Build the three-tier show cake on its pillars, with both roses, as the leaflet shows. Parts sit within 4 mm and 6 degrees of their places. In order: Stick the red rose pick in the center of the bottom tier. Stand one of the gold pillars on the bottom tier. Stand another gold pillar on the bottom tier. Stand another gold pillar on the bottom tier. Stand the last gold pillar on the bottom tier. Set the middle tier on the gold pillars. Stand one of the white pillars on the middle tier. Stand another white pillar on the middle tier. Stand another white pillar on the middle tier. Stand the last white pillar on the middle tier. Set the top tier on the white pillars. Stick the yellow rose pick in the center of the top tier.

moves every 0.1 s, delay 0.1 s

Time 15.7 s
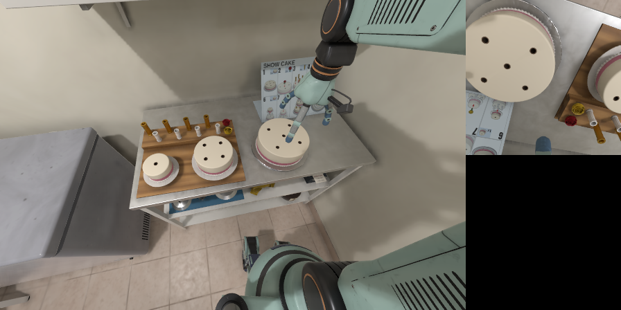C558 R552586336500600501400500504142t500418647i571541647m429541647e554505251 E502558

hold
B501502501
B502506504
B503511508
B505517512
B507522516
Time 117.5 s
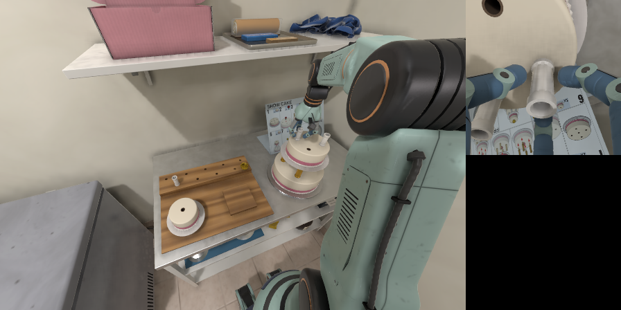C545 R572600385504599514423494563032t500475646i520512646m479512646e553519293 E479545

hold
R500497500
R500487500
R500476500
R496473499500498500500
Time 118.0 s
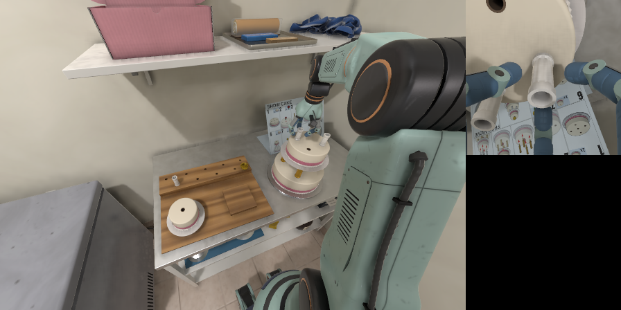C545 R572596385504599515423494563043t500470646i526515646m474515646e553519292 E479545

R489477498500496500500
R478484496500495500500
R467490493500494501500
R457496491500492501500
R452500490500491500500
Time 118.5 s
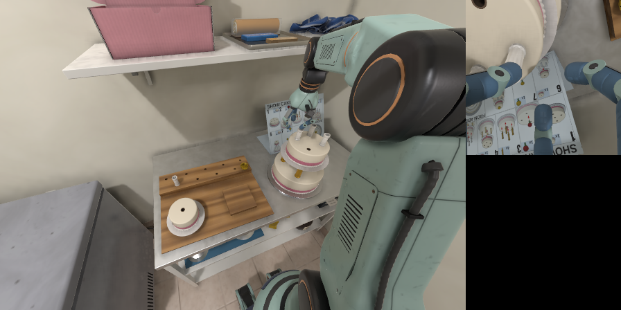C545 R561587382502599515418493556043t500470646i526515646m474515646e550516288 E479545

R448504489500490500500
R448507489500490501500
R449511490500490501500
R450515491500490501500
R450518491500490501500
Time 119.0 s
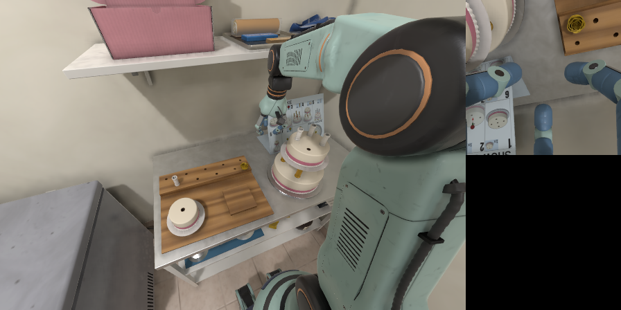C545 R532591377500599516409493540043t500470646i526515646m474515646e544514282 E479545

R451519491500490501500
R451520491500491501500
R451519491500491501500
R451518491500490501500
R450518492500490501500
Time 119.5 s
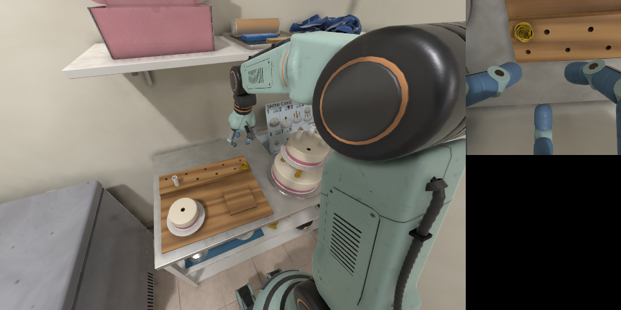C545 R505601372496599515403493523043t500470646i526515646m474515646e537515284 E479545

R450518492500490501500
R451518492500490501500
R451518491500490501500
R451517492501490501500
R450517492501490501500
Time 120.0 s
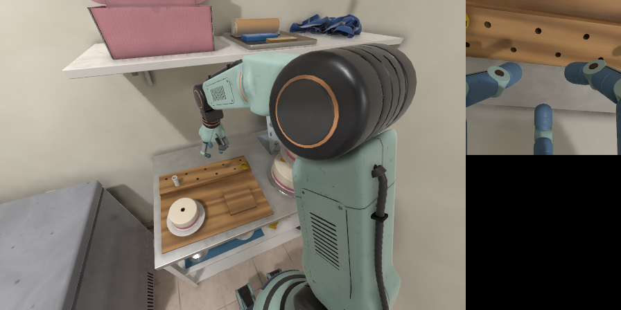C545 R477611367493599514400492504043t500470646i526515646m474515646e528520289 E479545

R449518491500491501500
R450519491500491501500
R451519492500490501500
R453521493500490501500
R454524493500491501500
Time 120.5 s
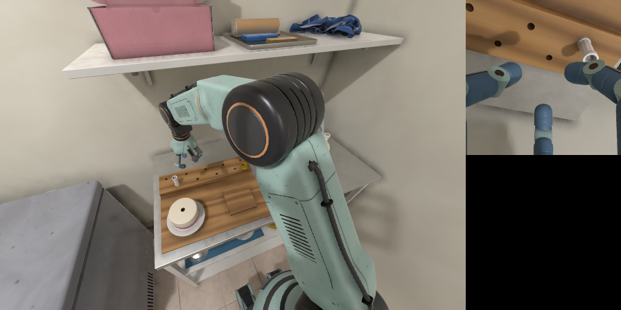C545 R450621362490599513401492486043t500470646i526515646m474515646e514528295 E479545

R460526493501491501500
R468528494501492501500
R481528496500494501500
R492525499500496501500
R497514500
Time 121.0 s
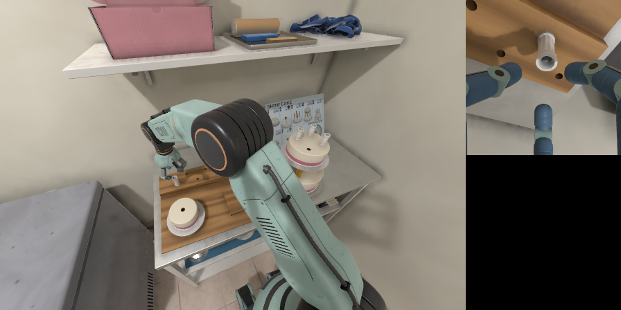C545 R433636359488599512404492472043t500470646i526515646m474515646e501539299 E479545

R499504500500499500500
hold
hold
R501508499t500504500i496498500m504498500
R501516499
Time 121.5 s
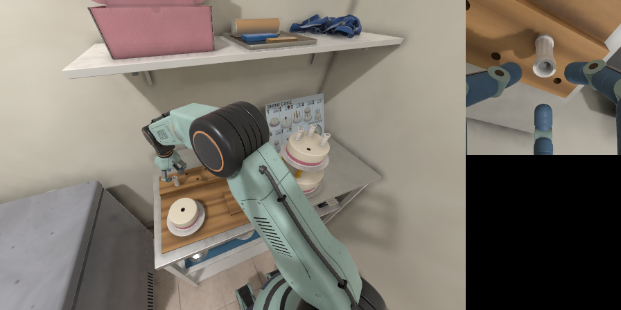C545 R432638359487598512405491471043t500470646i526515646m474515646e500541300 E479545

R501519499
R500518500t500504500i496498500m504498500
R500517500i497498500m504498500
R500515500t500504500i497498500m504498500
R500507500t500504500i496498500m504498500
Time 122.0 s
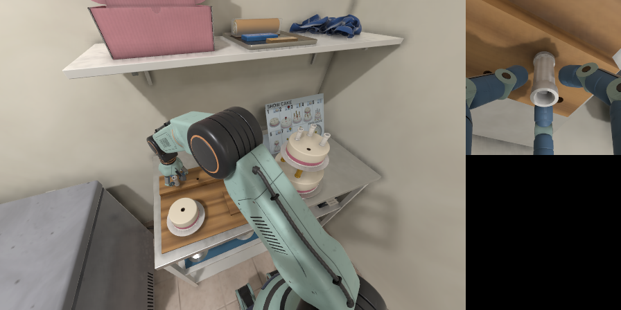C545 R432648359488599512405492470030t500476646i520512646m480512646e498544302 E479545

Ri496498500m504498500
Rt500504500i496498500m504498500
Rt500504500i496498500m504497500
R500501500i496498500m504497500
Rt500504500i496498500m504497500
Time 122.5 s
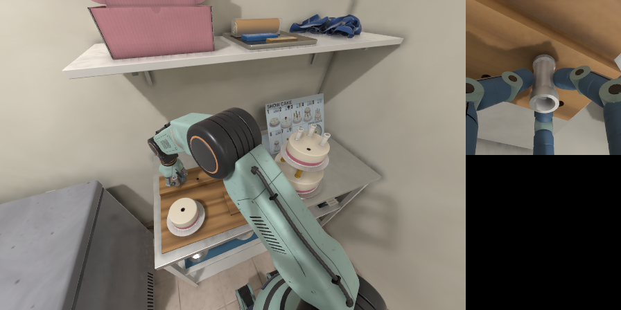C545 R432649359487598512405491471019t500482646i515509646m485509647e497545302 E479545

Rt500504501i501500500m500500499
Rt500502499i497498498m504498498
R500499500t500505497i492495495m509495495
R500490500t500507495i486492493m514492493
R500481500t500508496
R501478500m511494494
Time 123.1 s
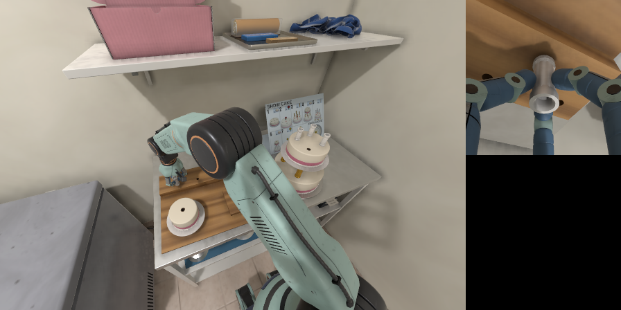C545 R433649359488599512405492471016t500484646i515508646m487508646e498544302 E479545

R502480500500501500500i488494494
R509483501500503500500
R518483502500505500500
R528481502500506500500
R536478502499508500500
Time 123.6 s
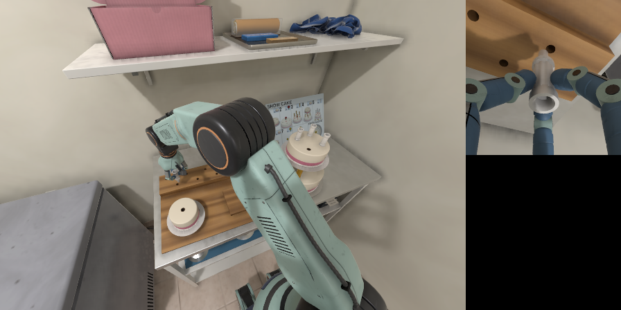C545 R437637359488598512404491475015t500484646i514508646m487507646e503538299 E479545

R542477502499509500500
R546476503499510499500
R548475503500510499500
R549475503500510499500
R549476503499511499500
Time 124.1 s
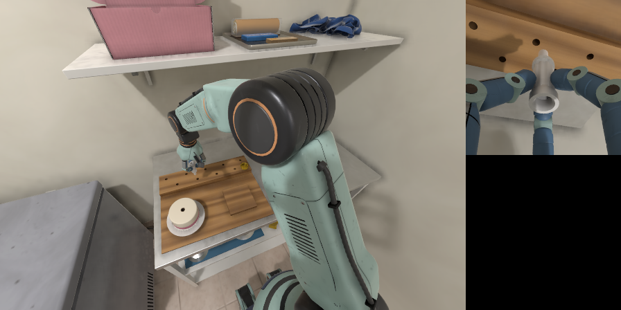C545 R460624361490599514401491491015t500484646i514508646m487507646e518525293 E479545

R549476503499511499500
R549476503499510499500
R549477503499510499500
R549477504500510499500
R549478503500510499500
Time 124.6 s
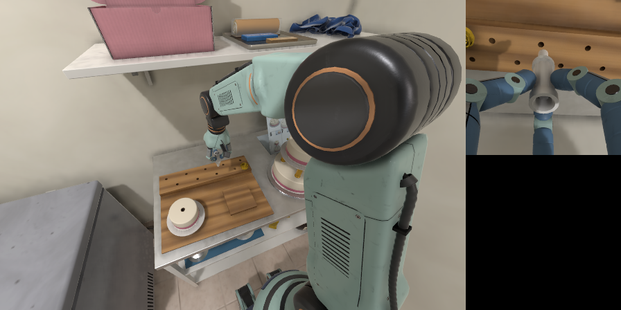C545 R487611362493599514401491511015t500484646i514508646m487507646e532516284 E479545

R550478503499511499500
R550479503499511499500
R549480504500510499500
R551480504500510499500
R551481504499510499500
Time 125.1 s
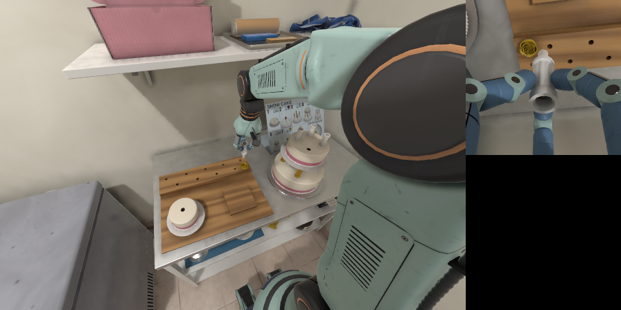C545 R515599364496599515405492530015t500484646i514508646m487507646e541512275 E479545

R551481504499511499500
R551483504500511499500
R551484503500510500500
R552485503499510499500
R553487504499511499500
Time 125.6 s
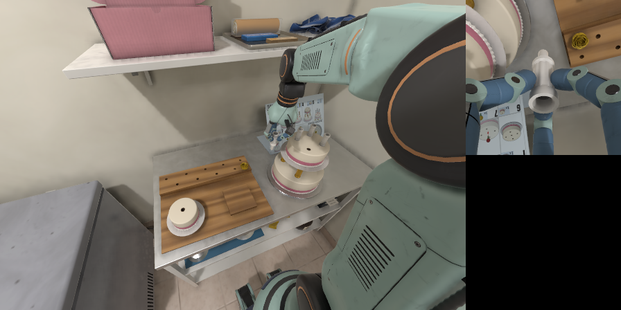C545 R543590366499599515413492548015t500484646i514508646m487507646e545511272 E479545

R553490505500511499500
R550493504500510499500
R545497503500508499500
R538500502500507499500
R527506502499506499500
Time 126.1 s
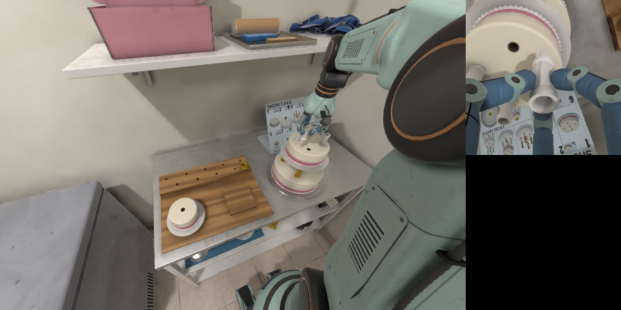C545 R571585368502599514424492564015t500484646i514508646m487507646e550512276 E479545

R517510501500505499500
R508508501
hold
hold
hold
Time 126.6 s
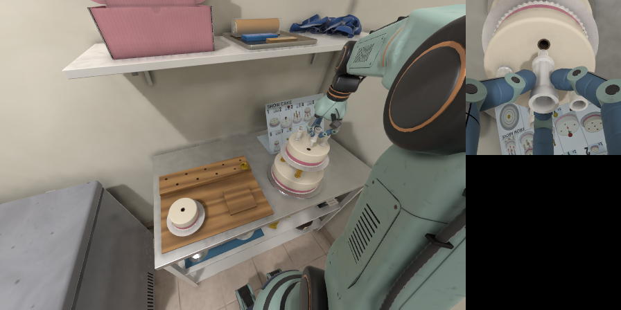C545 R580588368503599513428493569015t500484646i514508646m487507646e552512278 E479545

R500506501499500501500
R500512501498500501500
R500515501
R500515500t500509496i487495494m510495495
R500515499
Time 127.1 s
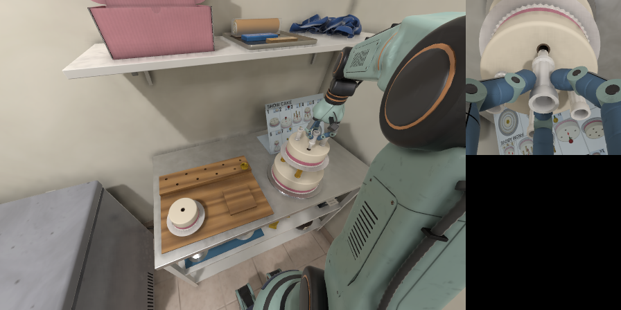C545 R580592369503599512428494569015t500484646i514508646m487507646e552513280 E479545

R500515500
R500514500
R500511500
R499506500
hold
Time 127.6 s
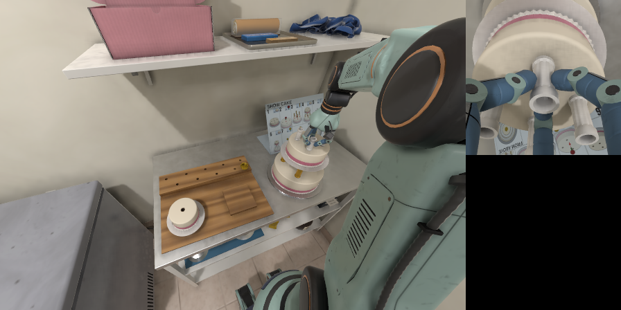C545 R580600369503599512428494569015t500485646i514508646m487507646e553514282 E479545

R500502500
hold
Rt500506497i491495495m508496496
R500502500t500502499i497498499m503498499
Rt500499500i501501500m499500500
Rt500497500i503502500m497502500
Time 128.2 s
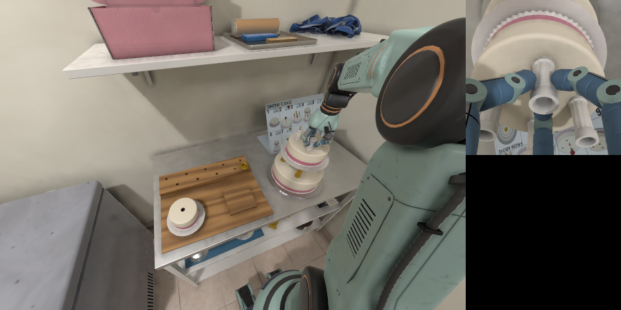C545 R580600369503599512428494569016t500484646i514508646m487507646e553514282 E479545

Rt500495500i504503500m496503500
R500500500t500482500i516508500m484510500
R500497500t500472500i524513500m475515500
R500489500t500464500i531517500m468518500
R500481500t500462500i534519500m466520500
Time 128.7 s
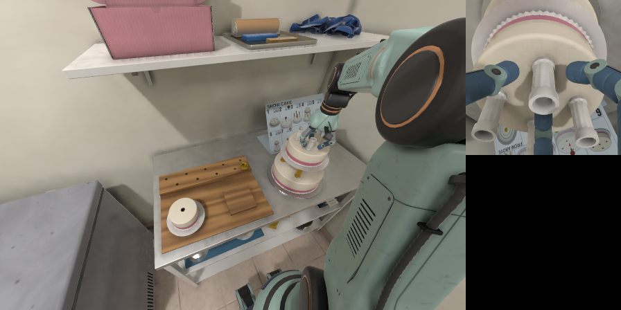C545 R580599369503599512428494569057t500462646i531518647m469518647e553514282 E479545

R498477499t500469501i530517500m470517500
R494476498
R485481495499500501500t500491500i510506499
R474489491
R464496486499501500500
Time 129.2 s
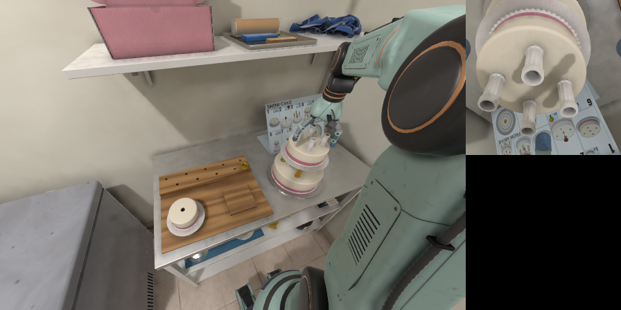C545 R575588367502599511428494569134t500425647i565537647m435537647e551512278 E479545

R457500483499501500500
R453505482498501500500
R452508482498501501500
R451511482
R451512482499501501500
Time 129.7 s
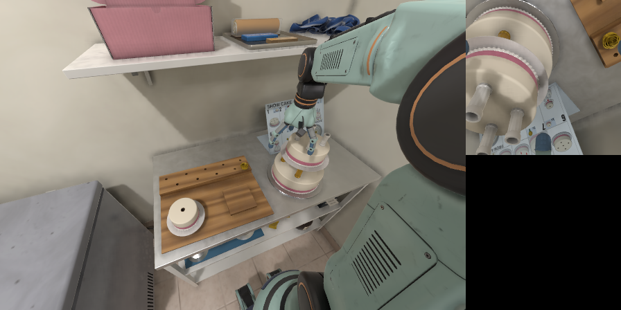C545 R551590357502600509429495571135t500424647i566538647m435538647e546510268 E479545

R451514481
R452516482498501501500
R452517482
R453518483499501501500
R453518482499501501500
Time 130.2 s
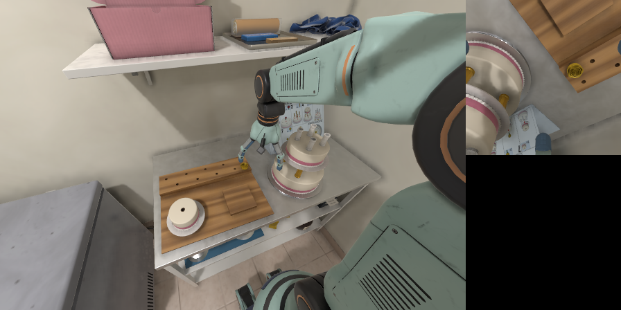C545 R524598347502600507431497572135t500424647i566538647m435538647e545509263 E479545

R452519482498501501500
R453521483
R453522484
R454521483499501502500
R453522482498501502500
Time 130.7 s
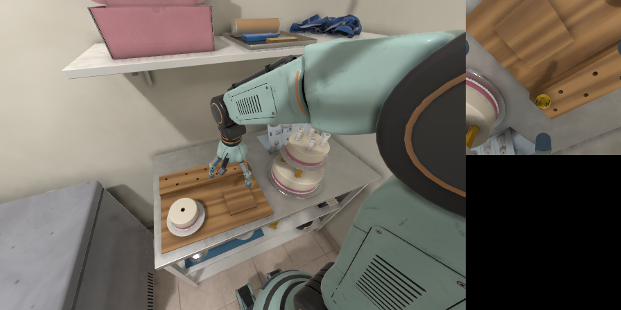C545 R498609337502600505432498573135t500424647i566538647m435538647e541510268 E479545

R453523483498501501500
R454523484
R454523484499501501500
R454523483498501502500
R456524484
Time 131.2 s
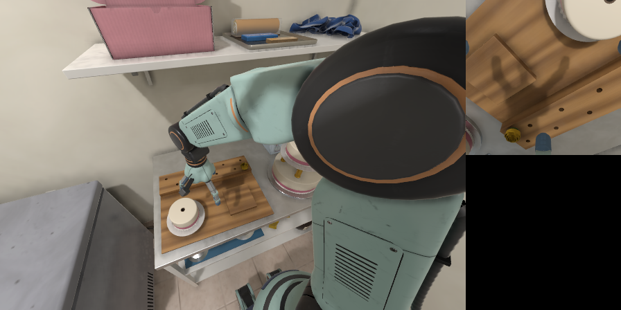C545 R472622327501600502434499575135t500424647i566538647m435538647e529514276 E479545

R458524485499500501500
R464523487499501501500
R472520490499501501500
R482518494
R490516497
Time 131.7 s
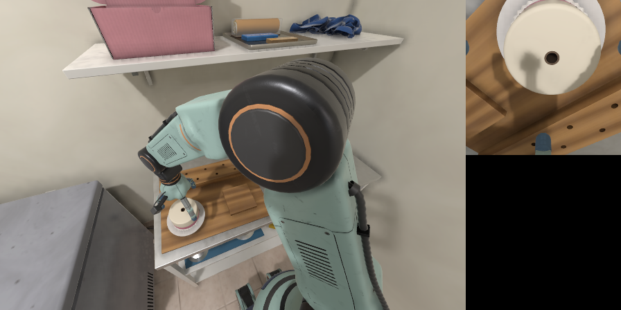C545 R453634320501600500435500576135t500424647i566538647m435538647e514521282 E479545

R495509499
R499503500
hold
R501500500
R500501500t500506500i496498500m503498500
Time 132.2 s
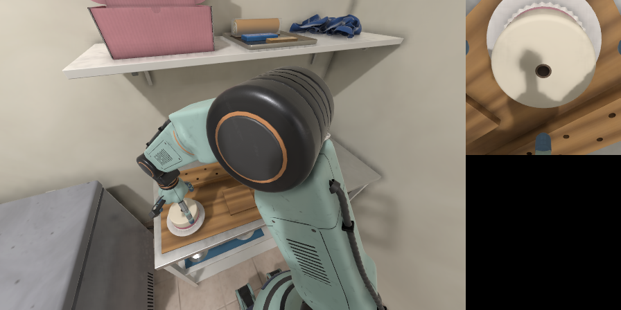C545 R451637320500600500434500576135t500424647i566538647m435538647e511523283 E479545

R500508500
R500515500i496498500m503498500
R500518500i496498500m503498500
R500518500t500501500i496498500m503498500
R500516499i496498500m503498500
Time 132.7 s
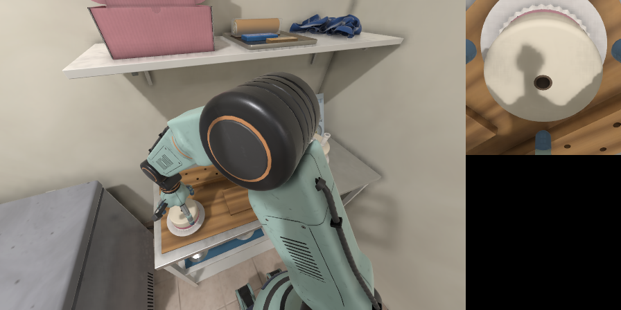C545 R451644320500600500434500576124t500430647i560535647m439535647e509525285 E479545

R500513499t500502500i496498500m503499500
R501507500t500503500i496497500m503499500
Rt500503500i496497500m503498500
R500500500t500503500i496497500m503498500
Rt500503500i496498500m503498500
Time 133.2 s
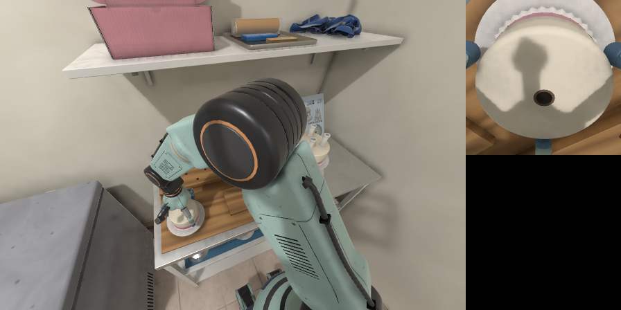C545 R452648320500600500434500576114t500434647i555531647m443533647e506527286 E479545

Rt500503500i495498500m503498500
Rt500499500i495498500m503498500
Ri499500500m503498500
Ri501500500m503498500
Rt500501500i499499500m500501500
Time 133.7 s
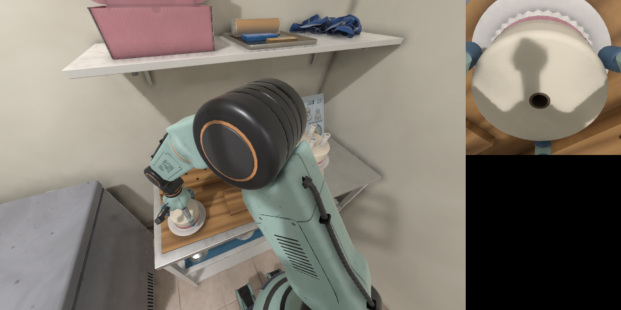C545 R452648319500600500434500576108t500435647i551530646m446530647e506527286 E479545

Rt500508500i491494500m508496500
Rt500515500i482490499m516491500
R500498500t500519500i477487498m522487499
R500491500i478487498
R501483501
R506476503
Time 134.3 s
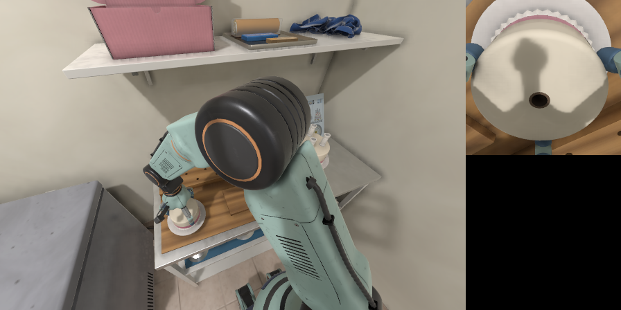C545 R452646319500600500434500576103t500438647i549529647m449529647e507527286 E479545

R513472506
R523469511
R530469514499499500500
R536470517
R539472518
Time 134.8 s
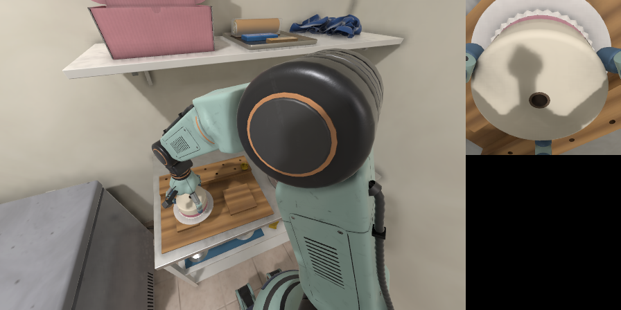C545 R463630325499600500434500575103t500438647i549529647m449529647e518519282 E479545

R541473519
R542475520500499499500
R543476521
R543476521
R543475520
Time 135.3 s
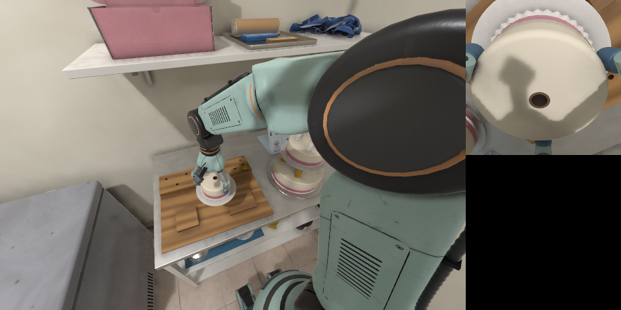C545 R486616336500600499433500574103t500438647i549529647m449529647e533513276 E479545

R542475520500499500500
R542476520
R543475521
R543475521501499499500
R543475521
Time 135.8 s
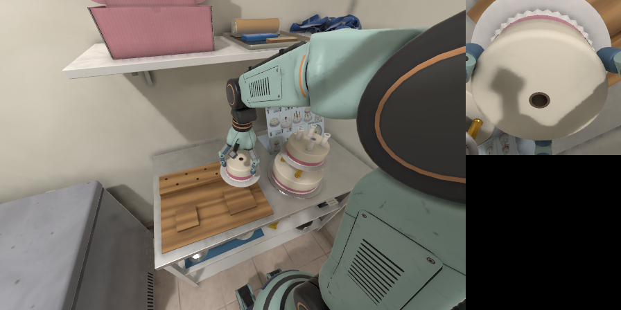C545 R510602347499600500432500573103t500438647i549529647m449529647e541511272 E479545

R543475520
R542475520500500499500
R542475520
R542475520500499499500
R543475520
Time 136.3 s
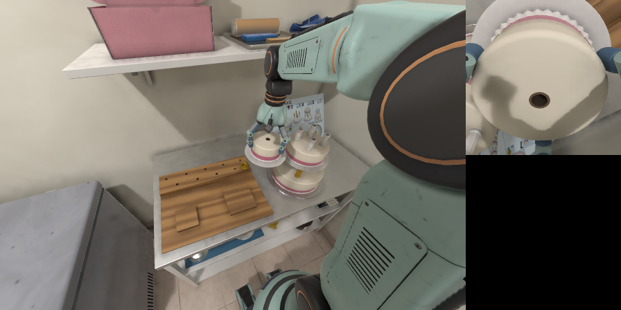C545 R533588358499600500431500572103t500438647i549529647m449529647e544511272 E479545

R544477520
R545481521500499500500
R546485521
R547488522
R547490521
